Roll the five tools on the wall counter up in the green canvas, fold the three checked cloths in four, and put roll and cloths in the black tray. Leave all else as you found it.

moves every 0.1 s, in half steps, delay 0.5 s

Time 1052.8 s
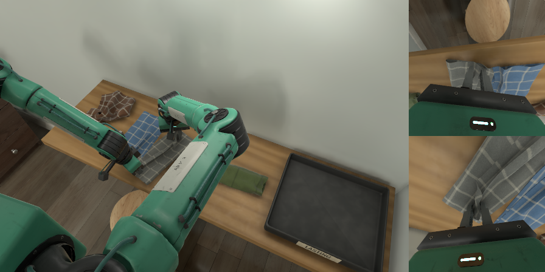C554 R469730421499600507401500486013e510627348 L438731384516598515428501569011e352629397

hold
R499498498
hold
hold
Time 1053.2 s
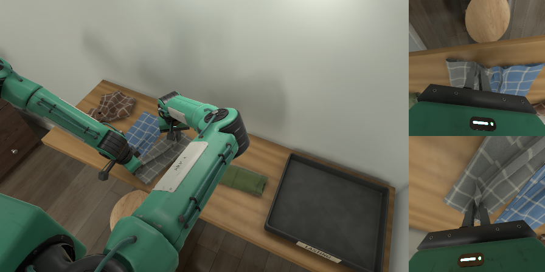C554 R469730421499600507401500486003e510627348 L438731384516598515428501569003e352629397

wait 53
R499500498
hold
hold
hold
R502494499500506500500 L501494497
R502488499500516500500 L501490496
R503482497502526499500 L502484495
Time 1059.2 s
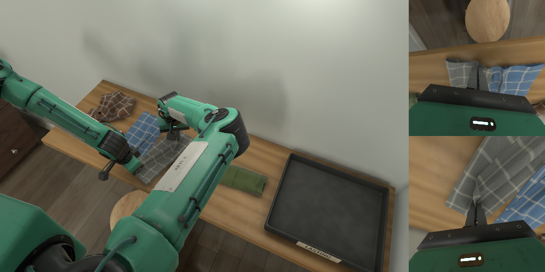C554 R469730421499600507401500486003e510627348 L438731384516598515428501569003e352629397

R504478494504532499500 L502480493500498500500
R506476494504536501500 L504476492
R509474495504538501500 L505476490
R511474494504538499500 L506474492500498500500
R510474492501536497500 L507474491499498498500
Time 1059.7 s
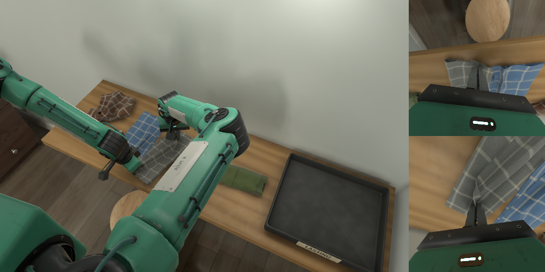C554 R470729421500600507400500494003e511625348 L438730384516598515428501569003e352628398

R512474492501536496500 L509472490495500493500
R514470491500536494500e496474506 L511472488492500490500
R518470490499536492500 L510470486490500489500
R519470487499536492500 L511470483490500491500
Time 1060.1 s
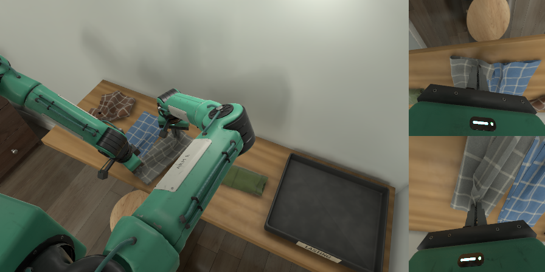C554 R471725421502600509401500516003e513622347 L439726383516598515427501569003e353626398

R519474487499534492500 L512472485490500491500
R519474489500528494500 L512474487493500492500
R513480489499520496500 L509480490494500494500
R509486490499514496500 L507484491496500495500e496494501
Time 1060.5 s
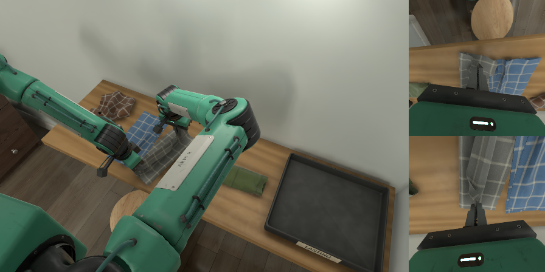C554 R474719419508599509411503545003e514615347 L441720381520597512427507568003e350624399

R505492496499508498500 Le503492501
L499496496499500498500
hold
hold
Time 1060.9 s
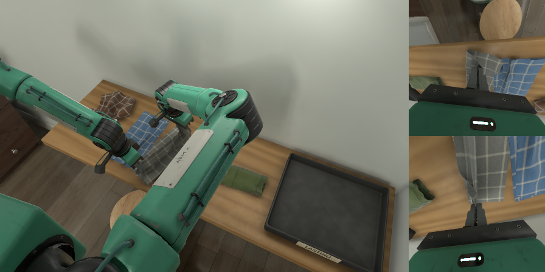C554 R478714417514599506422508562003e515612347 L443715378526596506428515567003e348623399

hold
hold
hold
hold
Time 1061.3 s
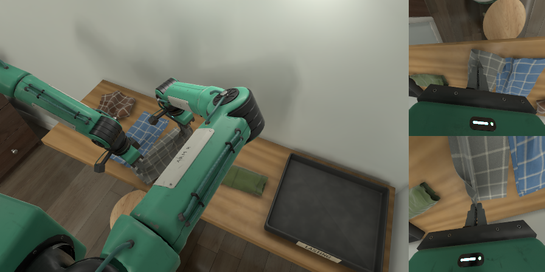C554 R479713417516599504427509567003e515611347 L444713378528596504428518567003e348621399

hold
L499500498
R498502501499500498500 L498502501496498495500
R496506506 L496506506492498490500
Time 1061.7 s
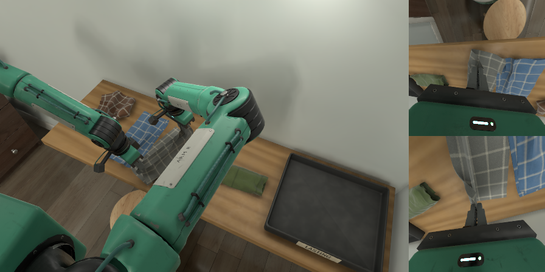C554 R479713417516599504427509567003e515611347 L444713378528596504428518567003e347621399

R491512510499498496500 L491512512486498484500
R490516514496496495500 L489516512483496481500
R490520514496496495500 L487518511480496479500
R489522512496496495500 L489518510482496479500
R491520512498498494500 L489520510485498480500
R491522510499498496500 L487520511486500484500
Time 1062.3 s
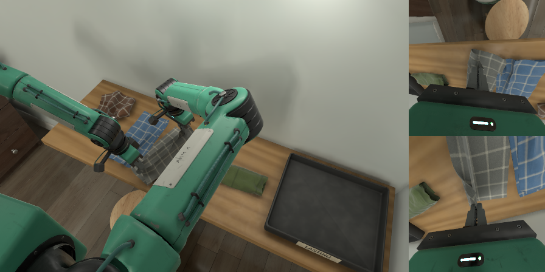C554 R479714417516599504427510567003e514612347 L444714378531595502428522566003e345623399

R491522510499500496500 L486520509488500485500
R491522510497500497500 L488524508488500485500
R491522510497500497500 L488524508488500485500
R491522510499500496500 L486524507486500486500
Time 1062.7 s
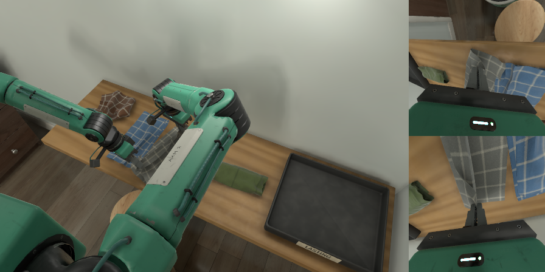C554 R477718421520598501425514565003e508616350 L442718381545589490431541560003e334629397

R492520507499500496500 L487522505489500487500
R493518505499500496500 L489520504490500489500
R494512502 L494514502493500492500
R498508501 L496510499495500493500
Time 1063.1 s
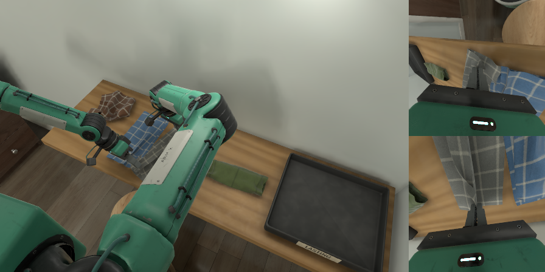C554 R475723423522598499425518564003e501621353 L439723384555582482436554555003e327634395

R500502500
L499500496
hold
hold
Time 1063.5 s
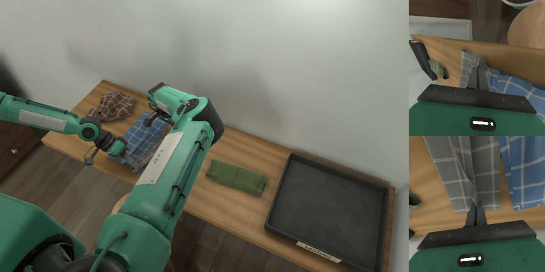C554 R473728425524597497426520564003e495626354 L437728385562574476442565550003e321643390

hold
L502496495500500500506
L504494494500500500512
L506492494
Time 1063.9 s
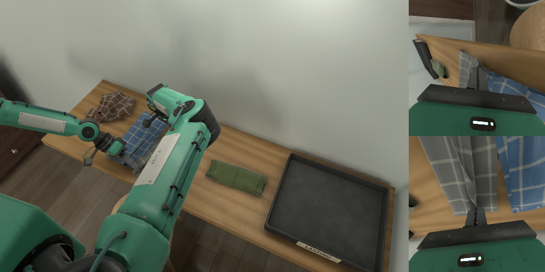C554 R472729426525597497426521564003e494627354 L436730386564572474444567548003e319646388

R501500497 L506494494500500500507
L508492493e511492507
L506494494e511492507
Le508498504
hold
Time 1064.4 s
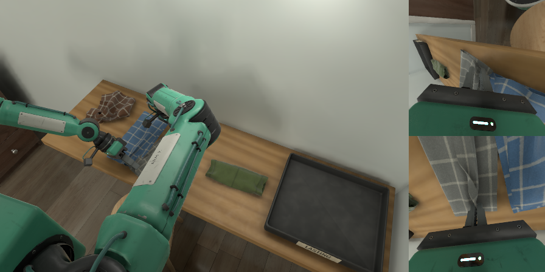C554 R472729426525597498426521564003e494627354 L436729385564572474444568548015e319646388

hold
hold
L494496502
L488496508501500502503
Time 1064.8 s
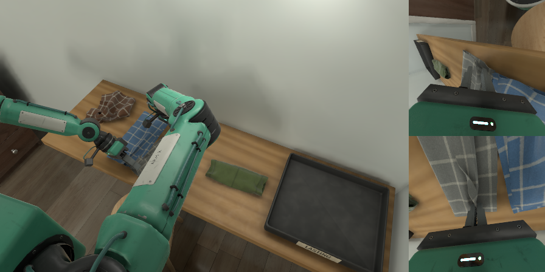C554 R473729426525597497426521564004e493628354 L438728384565572474444568548022e320644390

L483494512
L480490515
L479486512505500507500
L480484509511500513503
L485480505517500517500
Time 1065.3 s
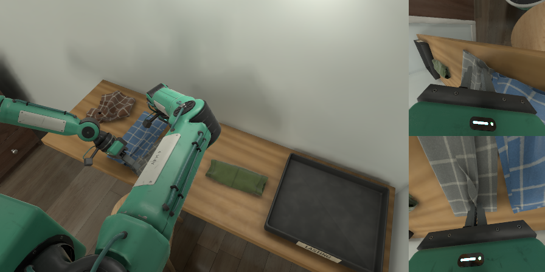C554 R473729426525597498426521564004e494628354 L437728385565572474444568548022e320644389

L485476501518500521500
L487474500517500519500
L487474500515500518500e519450517
L490478497511500513500
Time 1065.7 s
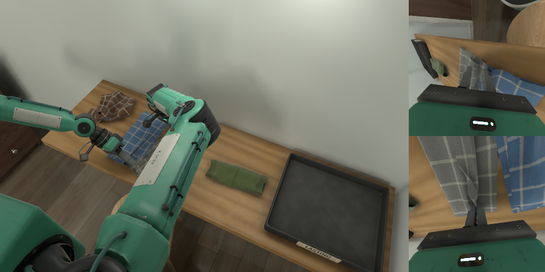C554 R472729426525597497426521564004e494628354 L432725389561576477441563551028e317640390

L497482497508500510503
L499490496
hold
hold
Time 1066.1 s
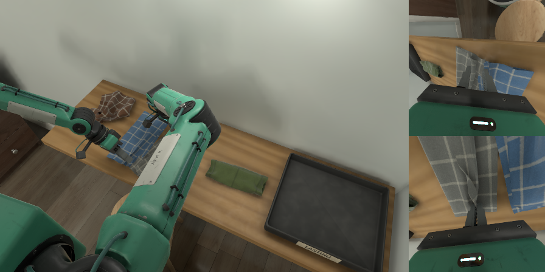C554 R473729426525597497426521564004e494628354 L429721390551585486434549557028e319630394

hold
hold
hold
hold
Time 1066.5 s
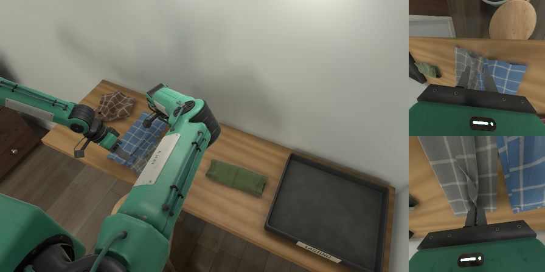C554 R472729426525597497426521564004e493628354 L428718390546588490432543559031e321625396

L505498496503494501497
R501498497501500502500 L511496496504486505500
R501498496499498504500 L518494496505476507495
R501498496499498504500 L523494500507470508490
R501498497502498506500 L524496502508466510500
R501498497502498506500 L525494504508464510495
R503496497502498506500 L525494504510464509500
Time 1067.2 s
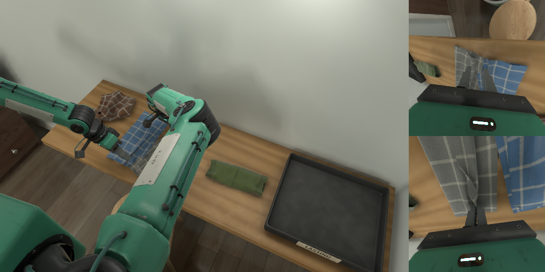C554 R472729426525597497426521564004e494628354 L429718389546588492430542557028e321625396

R501498496502498506500 L525496504510466509496
R501498497502498506500 L523498505510466509500
R499498498499498504500 L524496508507466508500e554510502
R499498498499498504500 L524498508507466508500
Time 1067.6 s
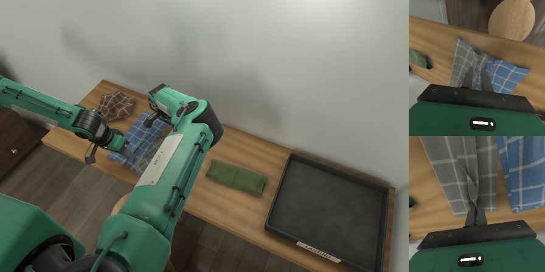C554 R473729426521598498424518563004e495627354 L433718390540591505416535542013e327627396

R499498498502498506500 L522498509508466510492
R501498497502498506500 L524500507506466506500
R501496497502498506500 L525498506505466502500
L528500507500468494500
